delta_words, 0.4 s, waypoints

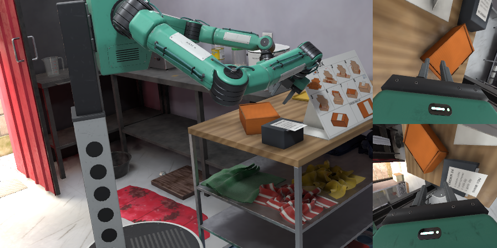R 309 447 1567, -39 79 47, 70 59 -41, 44. L 323 498 1882, -6 87 -49, -69 -39 -60, 28. Base. Camera 629, -3 32 95, 100 10 0

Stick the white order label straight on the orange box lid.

R right 50 down 35 near 72 tipaway 7 cw 12 tipleft 10 L left 15 up 2 tipaway 4 cw 14 tipright 8 B500500500
